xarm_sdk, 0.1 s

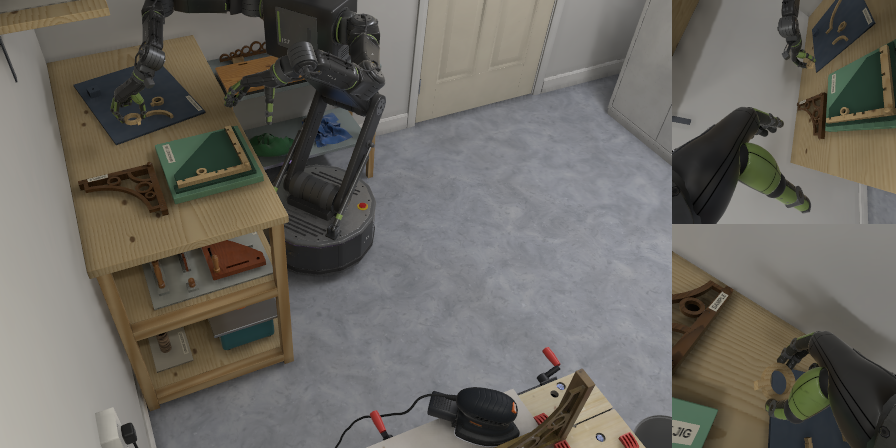R 578 -344 122, 1 0 -100, 71 -70 0, 49, tips 15 13 125, 24 77 125, 6 77 126, -10 41 65, -22 40 58. L 612 194 361, 40 -13 -91, -1 99 -14, 96, tips 15 12 123, 21 -106 124, 4 -106 125, -13 -107 122, -28 -104 102. Base. Camera 1728 1132 1370, -61 -36 -71, -52 86 0
right.set_servo_cartesian([578.1, -343.6, 122.3, 179.8, -0.3, 45.2])
right.set_gripper_position(435)
right.move_thumb(14.9, 12.9, 124.6)
right.move_index(23.9, 76.7, 125.3)
right.move_middle(6.2, 77.3, 125.6)
right.move_ring(-9.9, 40.6, 64.5)
right.move_little(-21.6, 39.7, 57.8)
left.set_servo_cartesian([612.1, 194.4, 361.2, -171.2, 23.3, -176.0])
left.set_gripper_position(850)
left.move_thumb(15.0, 12.0, 123.1)
left.move_index(21.1, -105.7, 124.2)
left.move_middle(4.0, -106.2, 125.3)
left.move_ring(-12.6, -106.9, 121.5)
left.move_little(-28.2, -104.4, 102.2)
base.move(0.0, 0.0, 0.0)

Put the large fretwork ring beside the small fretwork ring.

right.set_servo_cartesian([584.8, -289.2, 121.0, 179.8, -0.2, 40.7])
right.set_gripper_position(401)
right.move_thumb(15.1, 15.9, 124.4)
right.move_index(23.8, 75.6, 125.2)
right.move_middle(6.2, 76.2, 125.5)
right.move_ring(-10.0, 40.6, 64.7)
right.move_little(-21.3, 39.7, 57.8)
left.set_servo_cartesian([612.1, 194.8, 361.1, -171.2, 23.3, -176.0])
base.move(0.0, 0.1, 0.0)
